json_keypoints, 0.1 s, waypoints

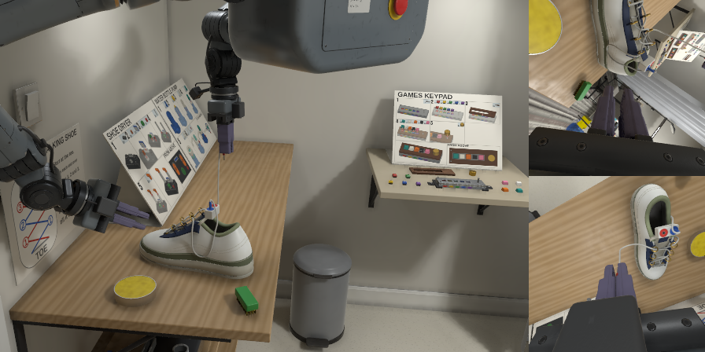R 373 -95 266, -9 2 -100, -45 89 6, 5. L 300 192 185, -14 -83 -53, 23 -55 80, 12. Base. Camera -542 642 648, 68 -64 -36, -68 -73 3
{"right": {"points": [383.8, -97.9, 385.6, 378.5, -106.3, 265.3, 367.2, -84.2, 266.9]}, "left": {"points": [316.2, 292.6, 249.1, 303.6, 183.5, 198.0, 296.2, 201.3, 172.2]}, "base": [0.0, 0.0, 0.000]}

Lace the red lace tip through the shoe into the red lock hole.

{"right": {"points": [372.2, -91.7, 369.0, 373.9, -98.5, 248.8, 360.4, -83.8, 249.5]}, "left": {"points": [317.0, 293.0, 248.8, 303.8, 183.8, 198.1, 296.5, 201.4, 172.2]}, "base": [0.0, 0.3, 0.000]}
